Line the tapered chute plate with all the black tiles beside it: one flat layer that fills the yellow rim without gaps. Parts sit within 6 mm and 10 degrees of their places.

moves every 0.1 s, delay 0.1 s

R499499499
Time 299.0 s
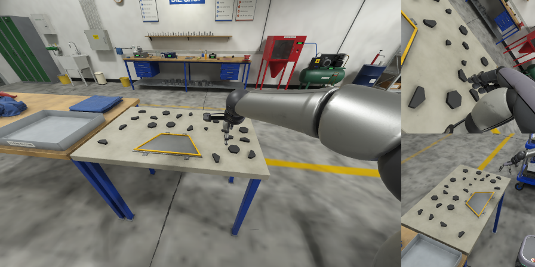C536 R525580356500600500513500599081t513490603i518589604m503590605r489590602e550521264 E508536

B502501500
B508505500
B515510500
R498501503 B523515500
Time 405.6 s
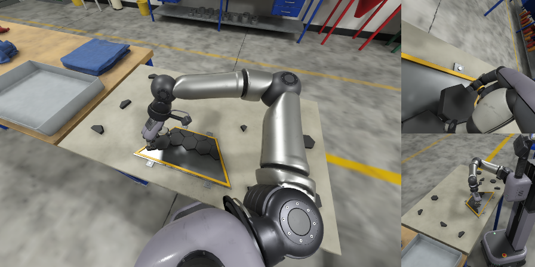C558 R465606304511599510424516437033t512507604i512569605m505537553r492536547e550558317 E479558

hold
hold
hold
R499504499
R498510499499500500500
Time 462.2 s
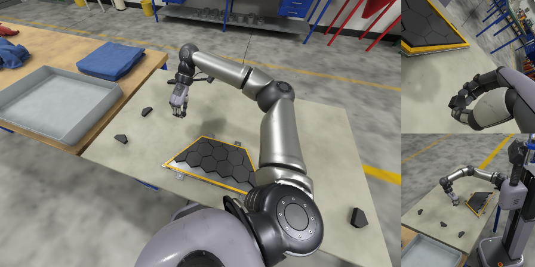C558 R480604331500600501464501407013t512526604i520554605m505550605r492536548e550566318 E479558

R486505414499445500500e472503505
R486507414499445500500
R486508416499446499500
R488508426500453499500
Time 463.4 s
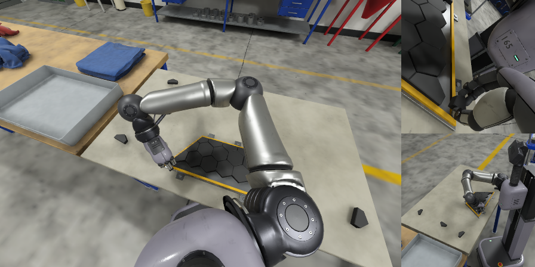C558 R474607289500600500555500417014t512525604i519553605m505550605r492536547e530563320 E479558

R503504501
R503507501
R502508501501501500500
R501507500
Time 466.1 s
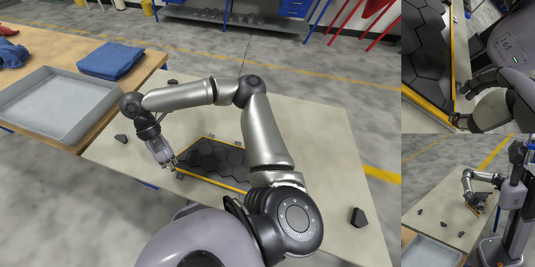C558 R475606289500600501554500416029t512519604i520560605m505561605r492534555e531562320 E479558

B504505500
B512515501
B520526502
R495500501 B527535502
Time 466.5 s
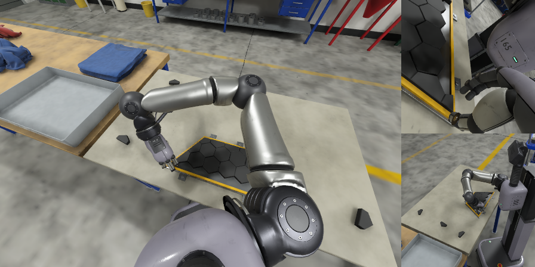C558 R474606289500600501554501416029t512519604i520560605m505561605r492534555e529562320 E479558

B533542502
B537547503
B538550503
B538550503
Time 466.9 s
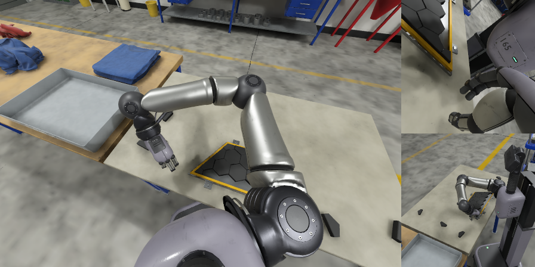C558 R475606289500600500554500416029t512519604i520560605m505561605r492534555e531562319 E479558

B536547503
B533542503
B527535502
B520526501
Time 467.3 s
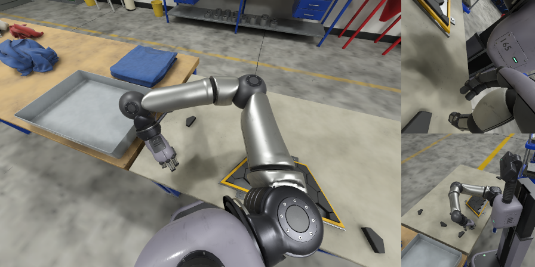C558 R475606289500600500554500416029t512519604i520560605m505561605r492534555e532562319 E479558

B512516501
hold
hold
hold
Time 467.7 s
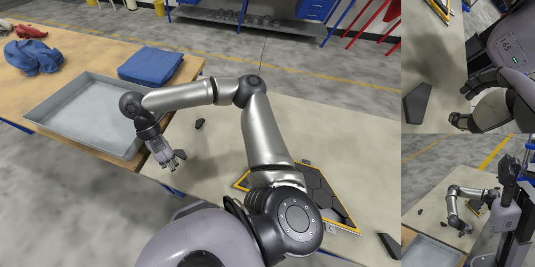C558 R475606289500600501554500416029t512519604i520560605m505561605r492534555e532562319 E479558

hold
hold
hold
hold
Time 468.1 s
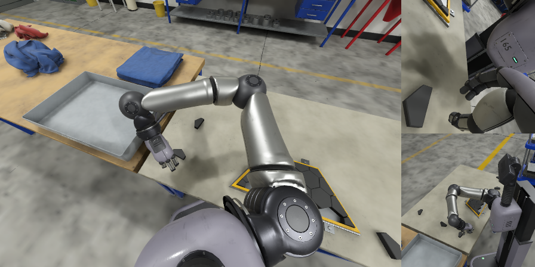C558 R475606289500600501554500416029t512519604i520560605m505561605r492534555e531562319 E479558

hold
Rt501498501i500503501m500499500
Rt501491502i499511502m499489493
Rt500481501i496519501m499478477
Rt500476499i494521499m500478468
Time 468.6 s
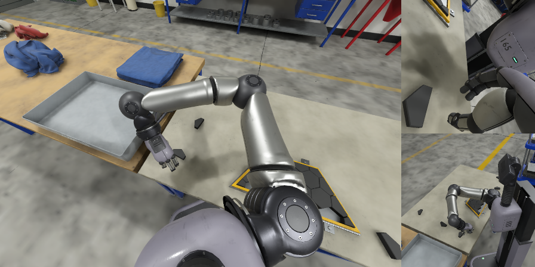C558 R475606289500600501554500416035t513513606i519567607m504554601r492534555e531562320 E479558

Rt500479498i495518497m501489469
Ri496510497
Rm501499492
Ri499502499m500499495
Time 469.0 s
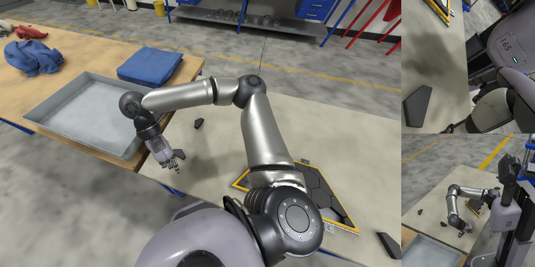C558 R475606289500600501554500416059t513491603i513588604m505538567r492534555e531562320 E479558

Rt500499500
hold
hold
hold
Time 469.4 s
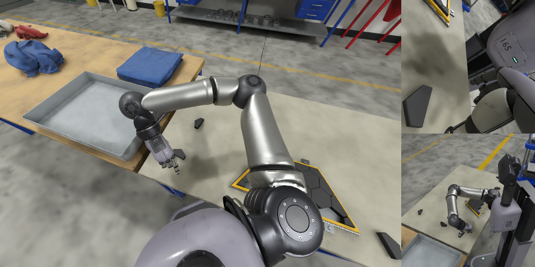C558 R475606289500600501554500416061t513489603i513589604m505536563r492534555e531562320 E479558

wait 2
R505499510500507500500t500504501i500491502
R511498523500515500500t500509501
R521497543500528500500t500507502i500489502m500500499
R529496558500539500500t500504500i500496500m500500499
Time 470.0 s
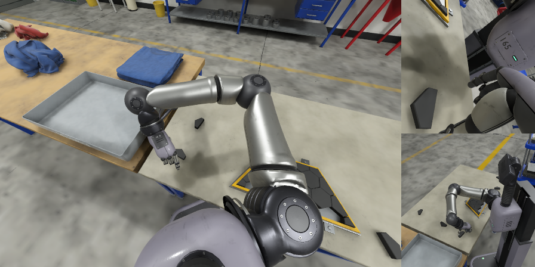C558 R478606295500600500543500410049t513496605i513580606m505536562r492534555e538562320 E479558

R534495569500546500500t500502500i500498500
R537495574500550500500t500507501i500496501m500500499r500500499e559506488
R538496576500551500500t499500500i500499500m500500501r500500501
R538498576500551500500t500503500i500496500m501500500r499500500
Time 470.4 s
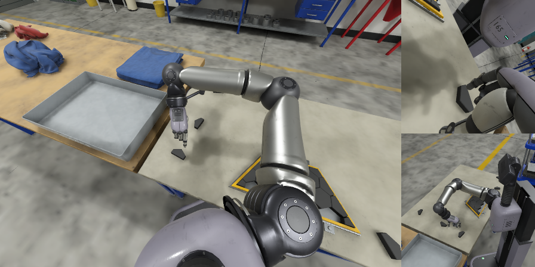C558 R488604318500600500492500400043t513500605i513576606m505536562r492534555e556563317 E479558

R538499576500551500500t500499499i500503499m500500501r500500501
R539500576501550500500t500502500i500499500
R538502576501551499500t500499500i500503500
R538503576501551499500i500502500
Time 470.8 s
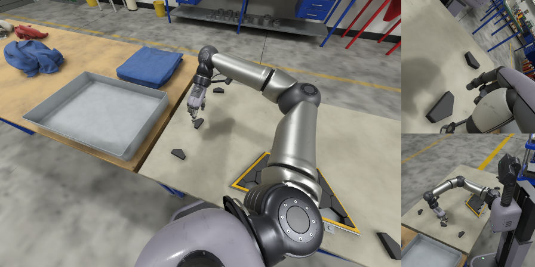C558 R500604342500600499440499420043t513501605i513576606m505536562r492534556e565564313 E479558

R538504576501551500500e507505498
R538505576501550500500e501505500
R538507576501550500500e495507503
R537507574501550500500
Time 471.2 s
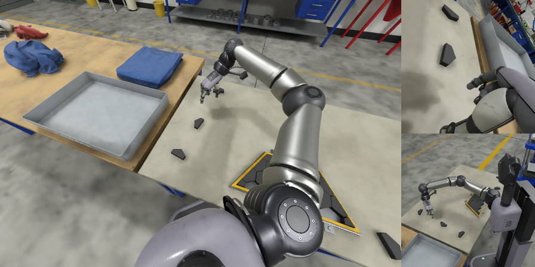C558 R512606367500600499407499463045t513500605i513578606m505536562r492534556e566565312 E479558

R532507565501544500500
R525505553501536499500
R516503534501523499500
hold
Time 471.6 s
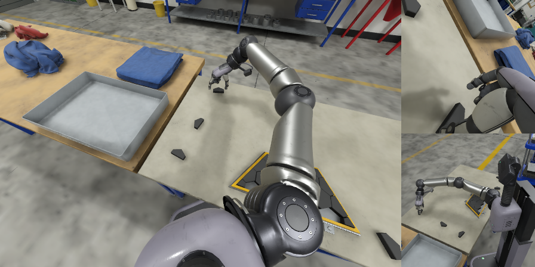C558 R522608385500600499400500505045t513500605i513578606m505536562r492534556e561566315 E479558

hold
hold
hold
hold
R499499499500500500500
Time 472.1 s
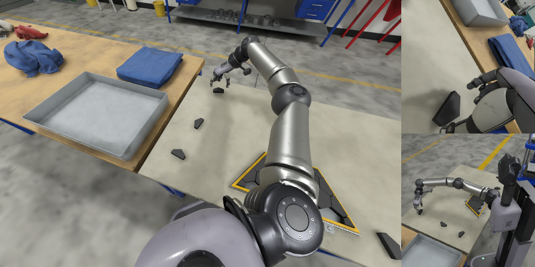C558 R523609387500600500400500509045t513500605i513578606m505536562r492534556e560566315 E479558

R499501499
R499509498500499500500
R500517498500498500500t500502500i500497500
R500519498t500503500i500496500
R500515498
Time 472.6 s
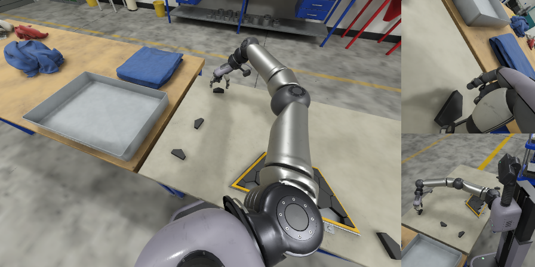C558 R523612387500600500400500508044t513501605i513577606m505536562r492534556e560568315 E479558

Rt500503500i500496500
Ri500496500
Rt500502500i500496500
Rt500502500i500496500
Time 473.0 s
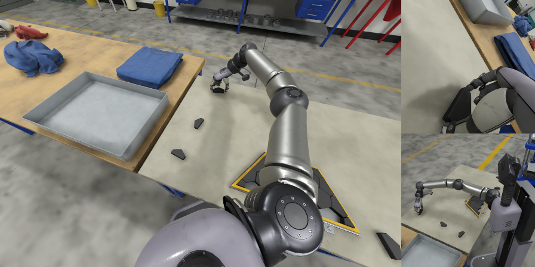C558 R523615386500600500400500507038t513504605i513572606m505536562r492534556e560569315 E479558

Rt500502500i500496500
Rt500502500i500501500
Ri500497500
Rt500507500i500492500m500500498r500500498
Rt500511500i501486499m500500497
Rr500500497
R500498499t501513499m500500497
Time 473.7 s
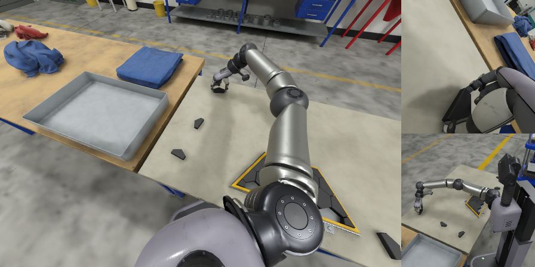C558 R523615386500600500400500507034t513505605i512568606m505537560r492534554e560569315 E479558

R500491499t501514499i501488498m500500497r500500498
R500483499r500500498
R499474499i501487498m500500497r500500498
R499469499
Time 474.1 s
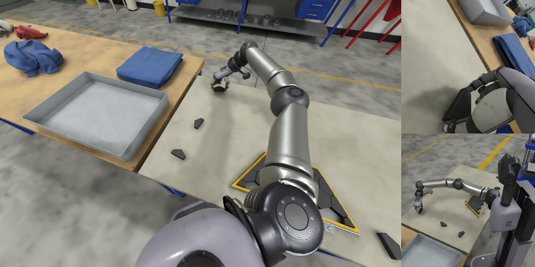C558 R523611386500600500400500507034t513506605i512569605m505537557r492534551e560567315 E479558

R499475499m500500498r500500498
Rm500500498r500500498
hold
hold
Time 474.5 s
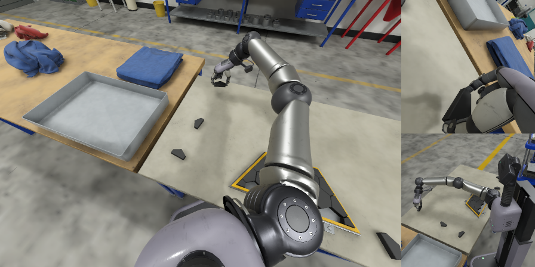C558 R523605386500600500400500507034t513506605i512569605m505537554r492534549e560565315 E479558

Rm500501499r500501499
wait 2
B499503495
Rt500513499r500501499 B496507485
B493513474
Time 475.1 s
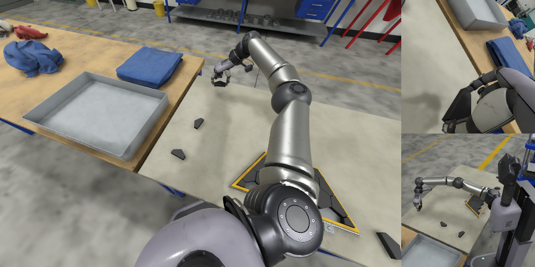C558 R523606386500600500400500507034t513506605i512569605m505538553r492535548e560565314 E479558

B491518464
B489523454
R499498498 B488527445
B486531437
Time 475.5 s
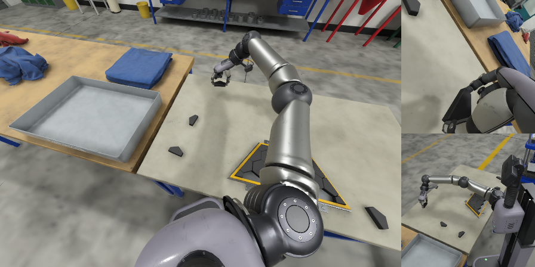C558 R523605386500600500400500507035t513506605i512569605m505538553r492536547e560565312 E479558

B485534431
B484537426
B483539422
B482540419
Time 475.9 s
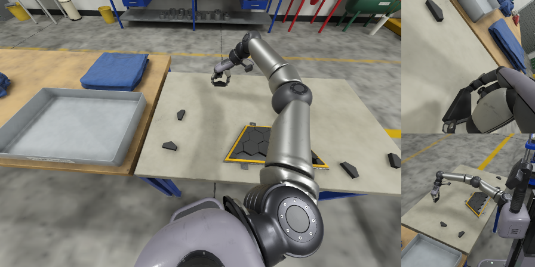C558 R523605386500600500400500507035t513506605i512569605m505538553r492536547e561565312 E479558

B482540419
B483540420
B484538423
B484536427
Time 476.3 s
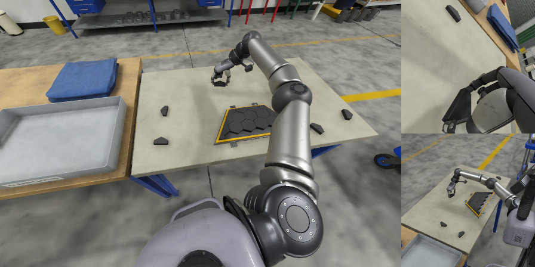C558 R523605386500600500400500507035t513506605i512569605m505538553r492536547e561565312 E479558

B485534432
B486531438
B488526446
B490522455
